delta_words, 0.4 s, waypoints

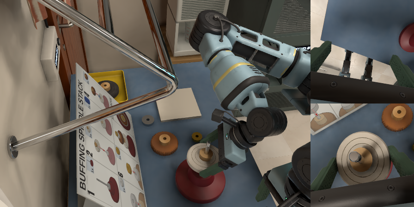R 148 702 473, -57 82 7, 12 -1 99, 92. L 239 552 226, 0 100 0, -34 0 94, 110. Base. Camera 828, 1 72 69, 100 -2 0

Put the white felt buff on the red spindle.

R down 34 tipaway 0 open 18 L right 0
